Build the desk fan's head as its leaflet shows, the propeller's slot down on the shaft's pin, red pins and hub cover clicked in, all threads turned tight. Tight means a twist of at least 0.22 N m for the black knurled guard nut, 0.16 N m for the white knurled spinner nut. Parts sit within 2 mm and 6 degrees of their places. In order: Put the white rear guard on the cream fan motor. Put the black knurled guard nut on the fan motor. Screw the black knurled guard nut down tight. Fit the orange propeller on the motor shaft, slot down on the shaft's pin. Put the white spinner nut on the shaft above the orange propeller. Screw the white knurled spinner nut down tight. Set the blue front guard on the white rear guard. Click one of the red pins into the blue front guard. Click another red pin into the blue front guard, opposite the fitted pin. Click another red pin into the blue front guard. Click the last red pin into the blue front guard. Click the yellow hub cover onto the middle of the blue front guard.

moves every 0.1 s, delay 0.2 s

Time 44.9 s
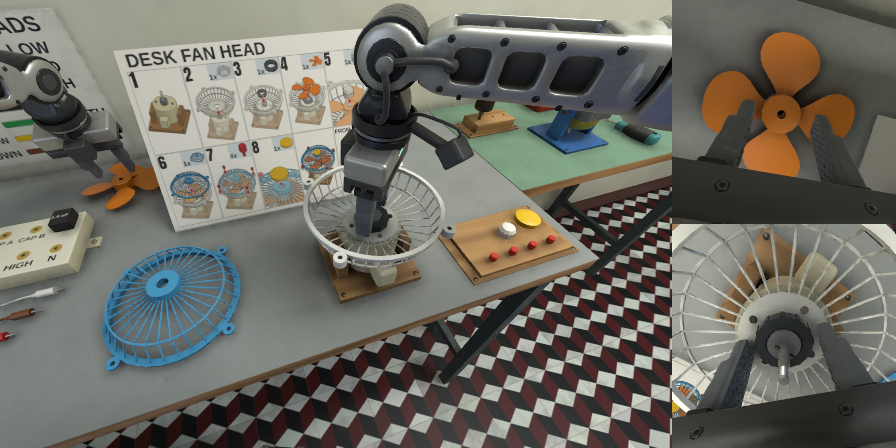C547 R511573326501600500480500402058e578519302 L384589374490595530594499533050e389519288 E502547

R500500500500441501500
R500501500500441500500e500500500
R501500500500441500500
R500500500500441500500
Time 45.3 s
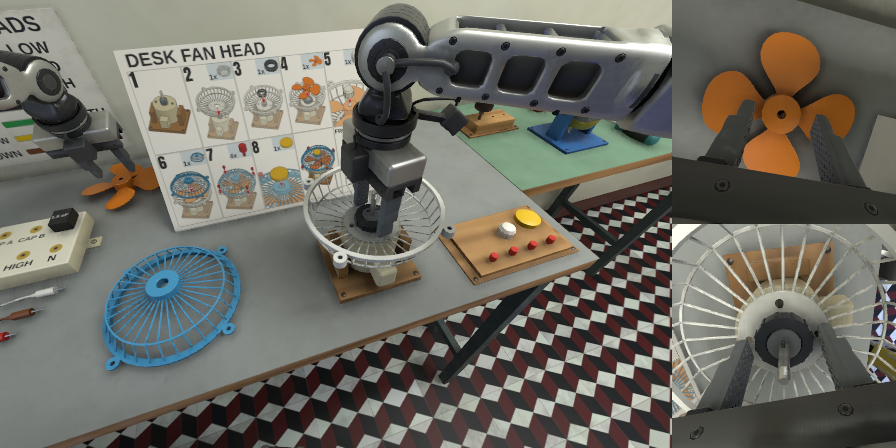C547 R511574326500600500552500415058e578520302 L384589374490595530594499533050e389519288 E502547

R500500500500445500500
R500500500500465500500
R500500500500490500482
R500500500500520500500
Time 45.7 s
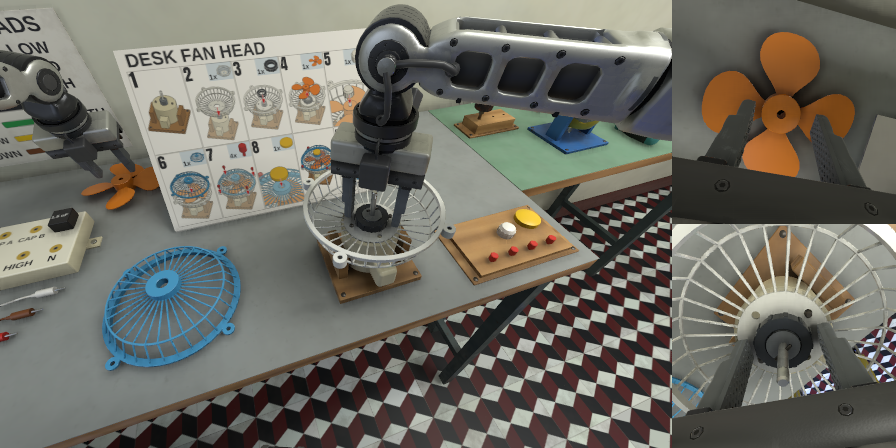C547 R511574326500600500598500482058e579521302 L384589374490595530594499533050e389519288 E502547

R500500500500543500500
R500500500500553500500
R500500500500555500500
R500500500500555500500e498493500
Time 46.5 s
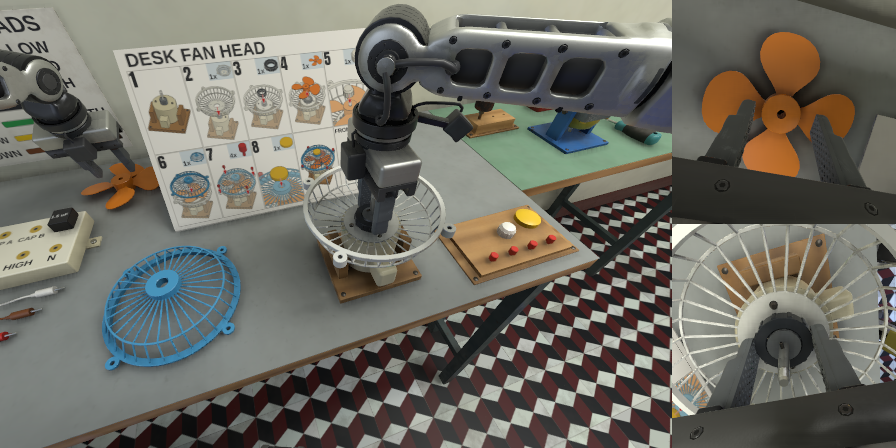C547 R511574326500600500519500402047e578519302 L384588374490595530594499533050e389519288 E502547

R500500500499555500500
R500500500499555500500
R500500500499555500500
R500500500499555500500
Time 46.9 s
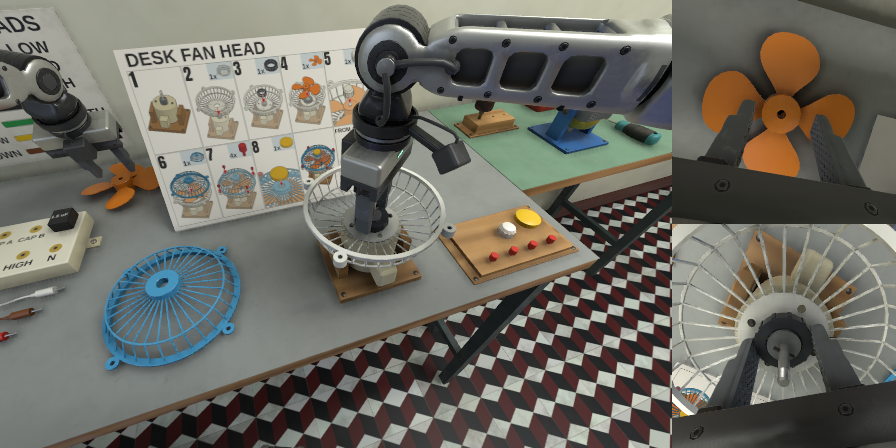C547 R511574326500600500434501425047e578518302 L384588374490595530594499533050e389519288 E502547

R500500500499555501500
R500500500499555501500
R500500500500554501500e501495499
R500500500500547501500
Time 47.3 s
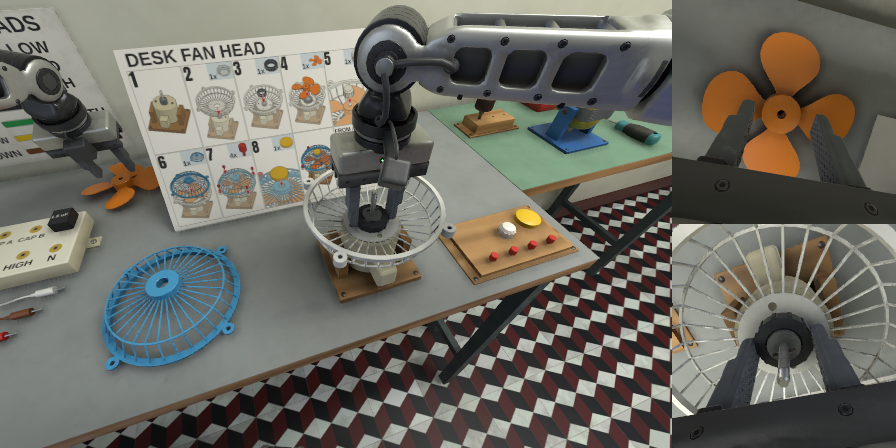C547 R511574326501600500400501496047e578517301 L384589374490595530594499533050e389519288 E502547

R500500500500538501500
R500500500500534501500
R500500500500532500500
R500500500500522500500
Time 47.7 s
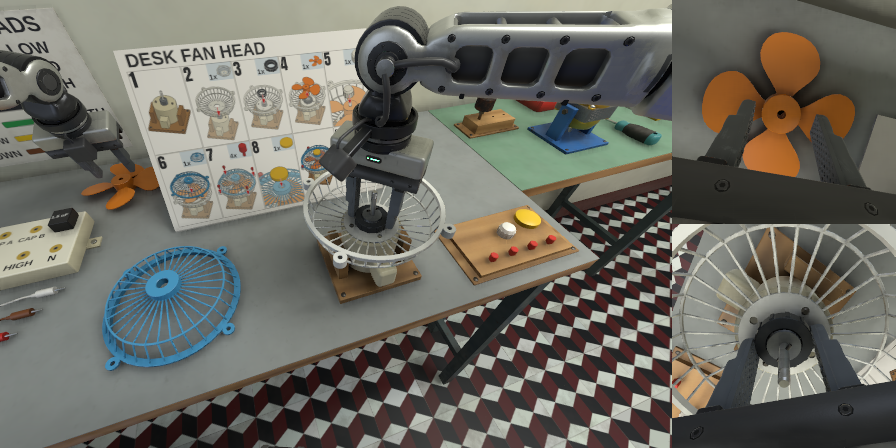C547 R511574326500600500415500552046e578515301 L384589374490595530594499533050e389519288 E502547

hold
hold
hold
R500500500500504500513
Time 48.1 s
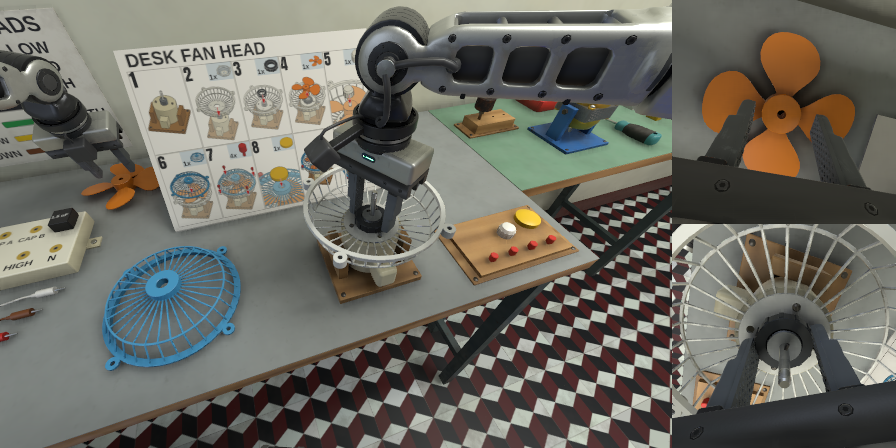C547 R511574326500600500424500565047e578515301 L384589374490595530594499533050e389519288 E502547

hold
hold
hold
hold
hold
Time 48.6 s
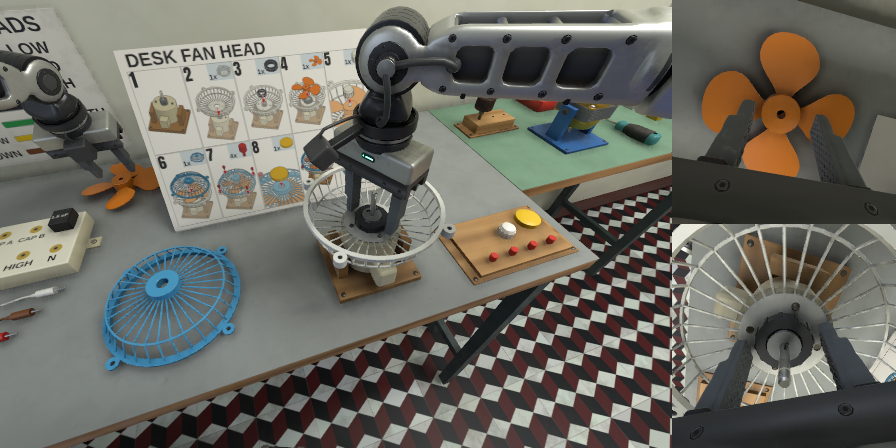C547 R511574326500600500426500567060e578515301 L384589374490595530594499533050e389519288 E502547

R501491500500498500500 L500507500
R504483502500493500500 L500514500
R514477507500479500500 L500515500
R524477511500465500497 L500510500
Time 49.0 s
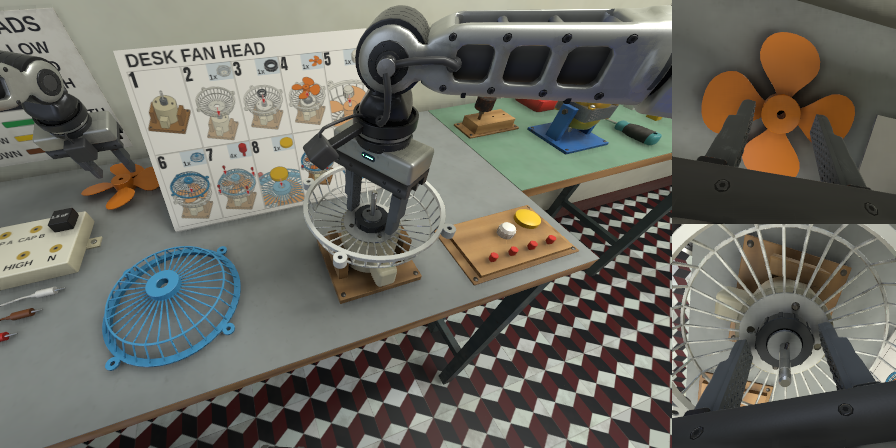C547 R511571326500600500425500566060e579513301 L384591374490595529594499533050e389521288 E502547

R532481513500455500500 L500505500
R534486513500450500500 L500501501500500500460
R534491512501448500500e521500489 L500500500500500500460
R533495510501448500496 L500500500500500500460
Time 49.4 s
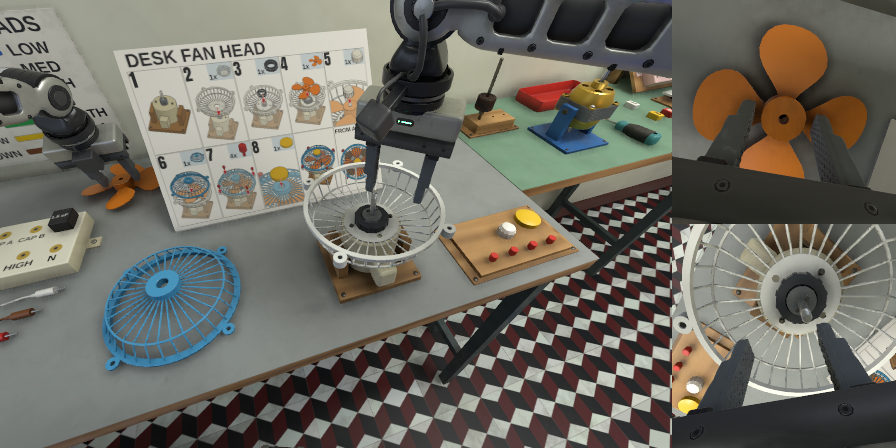C547 R522563331500600500402500519057e587513297 L383594374490595530594499533050e390522289 E502547

R532498508501448499500
R531501506500447499497
R531503505500447499500
R530506504500447500500
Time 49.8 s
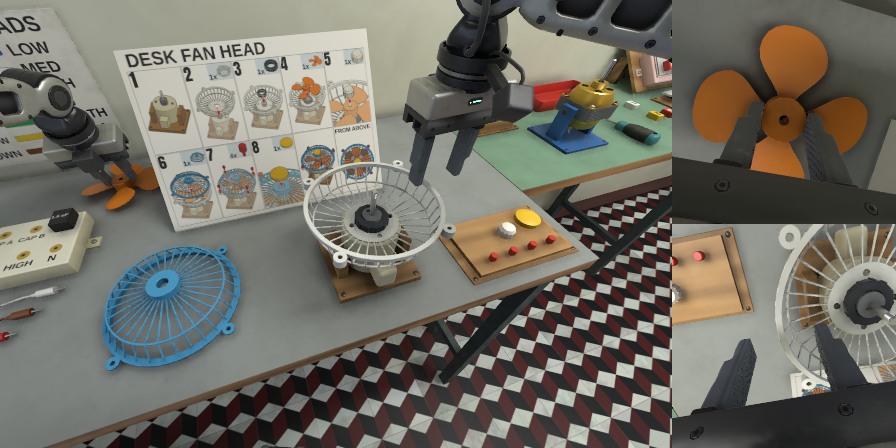C547 R535561335500600500416500446050e595514293 L383594374490595529594499533037e390522289 E502547

R529508503500448500500
R529510502500448500496
R529512502500447500500e516507487
R528513502501447500500e515507487
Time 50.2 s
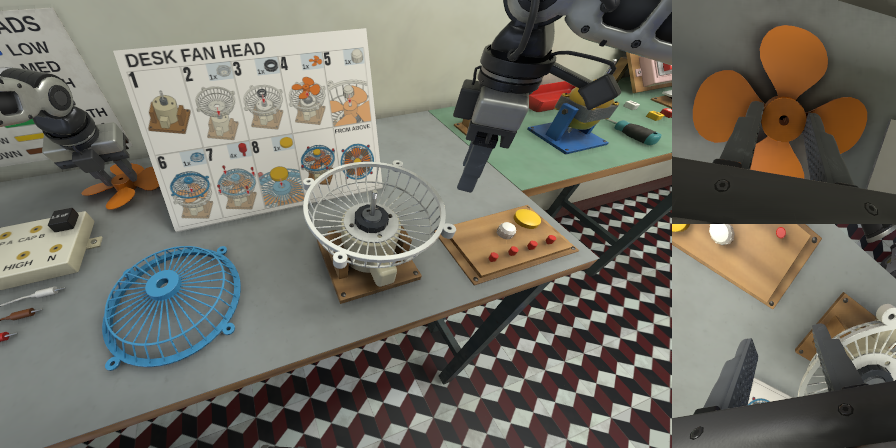C547 R548564336500600500477500403046e602518288 L383594374490595529594499533037e390522289 E502547

R528516502501447500500e513507488
R529518502500447500496
R531522503500448499500
R530525504500449500500
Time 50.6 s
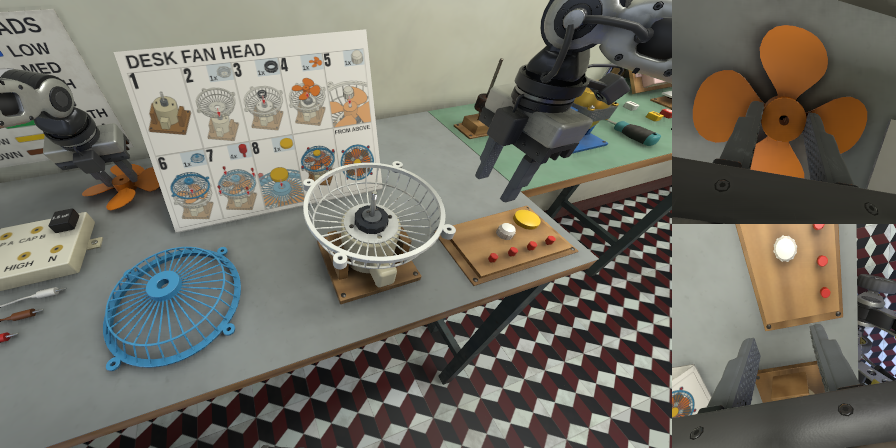C547 R560570337499600500552500415042e608522282 L383594374490595530594499533037e390522289 E502547

R526529504500455500500
R520529503501464500500
R511524502501478499500
R504517500500491499500
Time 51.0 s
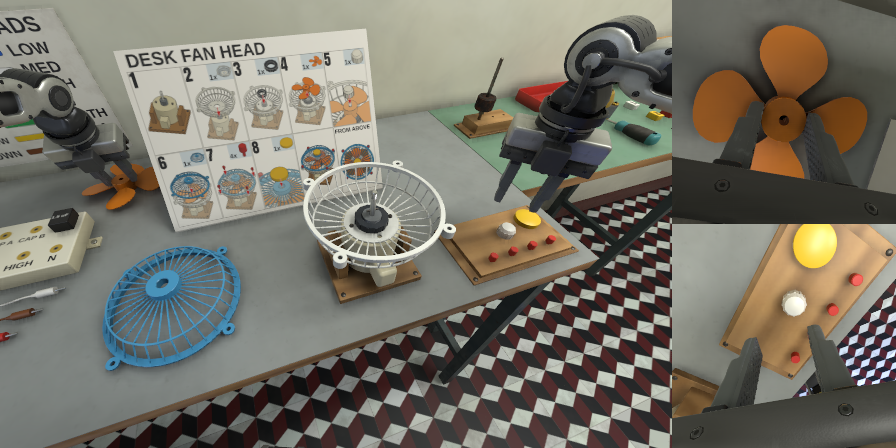C547 R572581339499600500594500467042e612527278 L383594374490595529594499533037e390522289 E502547

R500509500 L500500500
hold
hold
hold
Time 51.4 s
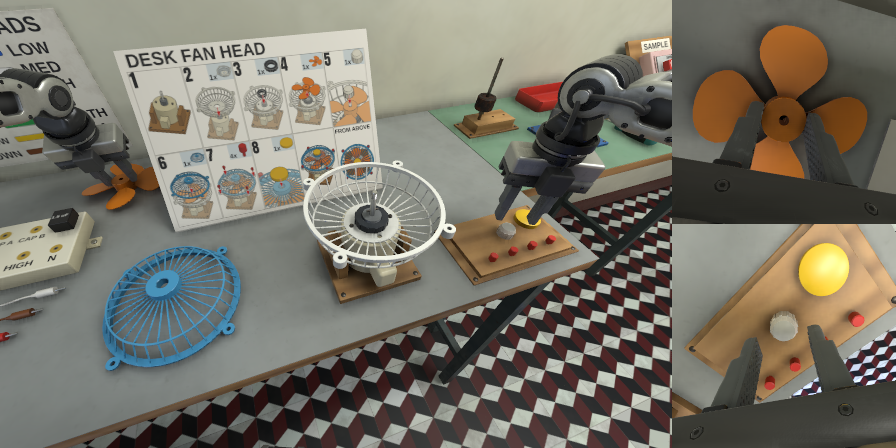C547 R574587339500600500598500480042e612529278 L383594374490595529594499533037e390522289 E502547

L500492500
L500484500
L501479500
L501479500
L500477498500501500500
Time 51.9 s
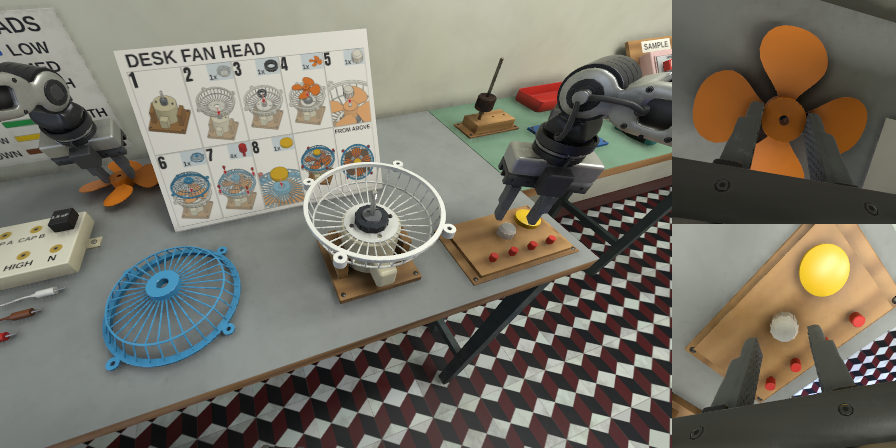C547 R574587339500600500598500480042e612529278 L383590374490595530594499533037e389520288 E502547

L500473494499503500500
L502466483498506500500e488483482
L506462472498509501500e482480472
L509463462498511501500
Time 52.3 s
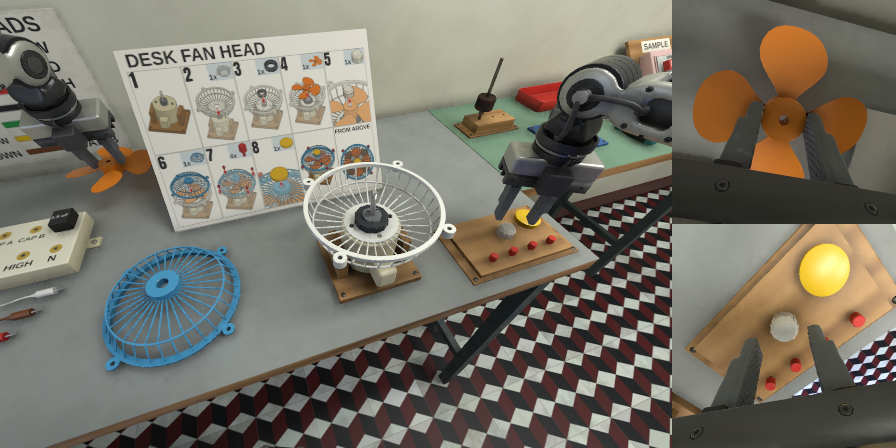C547 R574587339500600500598500480042e612529278 L384581373491595529595500531037e388517286 E502547

L513467458497512500500
L519471457497514500500
L524474457497515500500
L531477460497516500500
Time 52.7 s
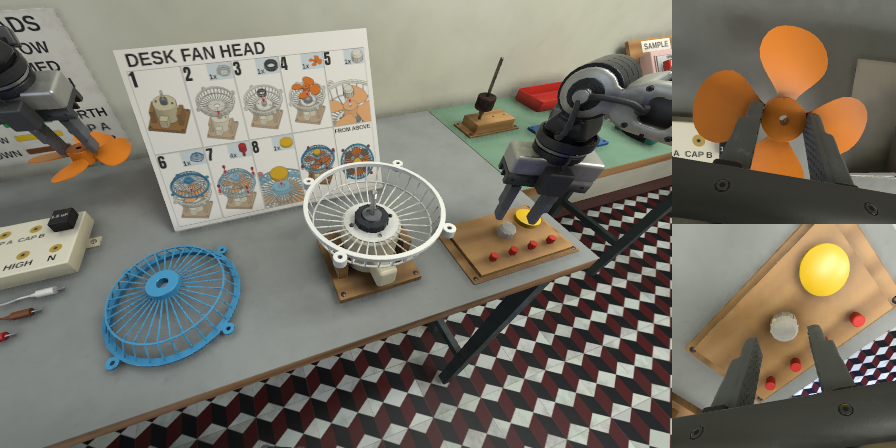C547 R574587339500600500598500480042e612529278 L388564357495596528599501514037e377511269 E502547

L537481463497517500500
L543484468497518500500e497496490
L548486473497518499500
L552489480497519499500
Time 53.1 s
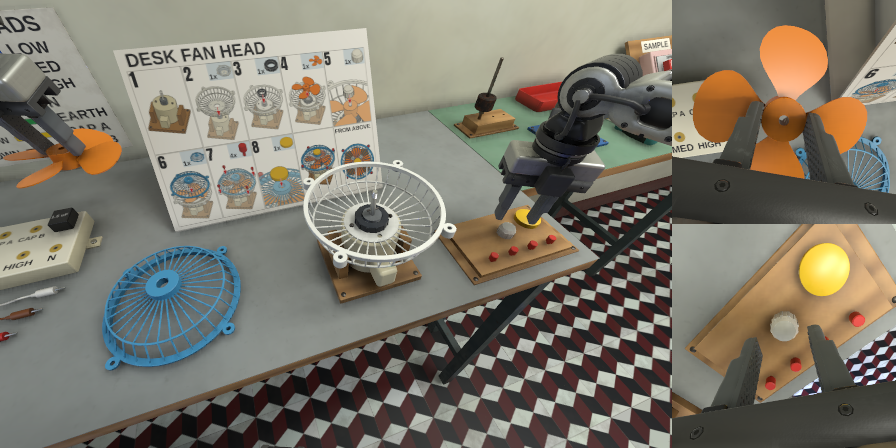C547 R574587339500600500598500480042e612529278 L400556342500597526600502493037e374512261 E502547

L554492484498519499500
L555494488499519499500
L556494491499519499500e515483521
L557496495499520499500e519480524
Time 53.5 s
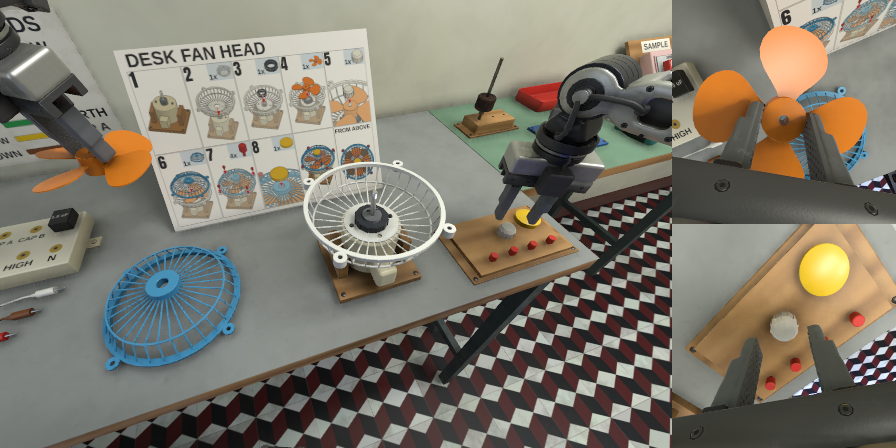C547 R574587339500600500598500480042e612529278 L424550332508597521593501463037e376507265 E502547

L557496496500519498500e522481525
L556497497500519498500e524484526
L556497498501518498500e526486527
L556497499501518498500e529488527
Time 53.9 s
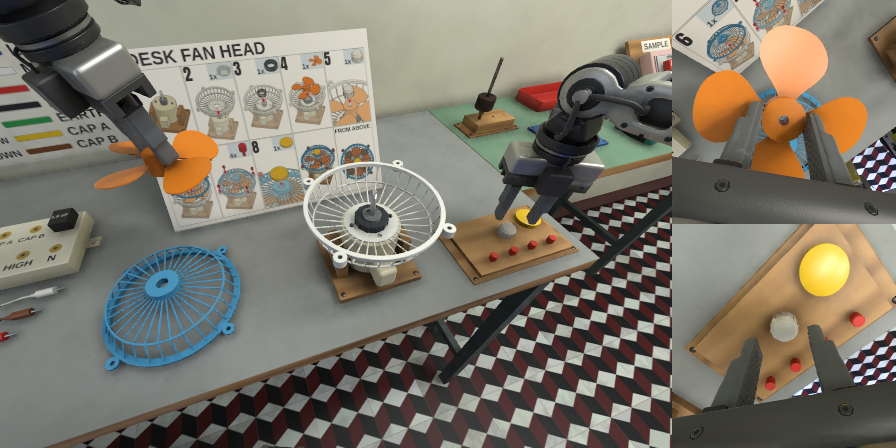C547 R574587339500600500598500480042e612529278 L448548330514597517579499439037e386499276 E502547

L556497499501517498500e531490527
L556497499501516497500e533492526
L556498499502516497500e535493524
L556499498502515498500e537494522
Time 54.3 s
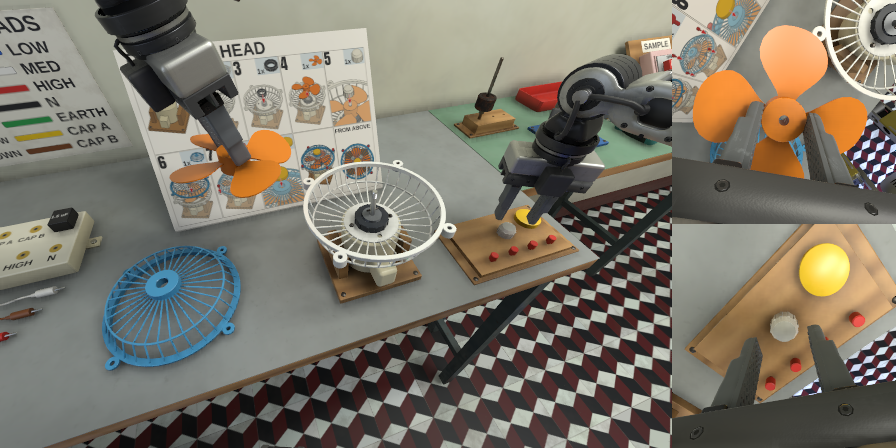C547 R574587339500600500598500480042e612529278 L472547329521597514560498420037e399494288 E502547

L555499497502513498500e539496521
L553501495502512498500e539498518
L549504495502510498500e537500515
L539509495501508498500e530502512
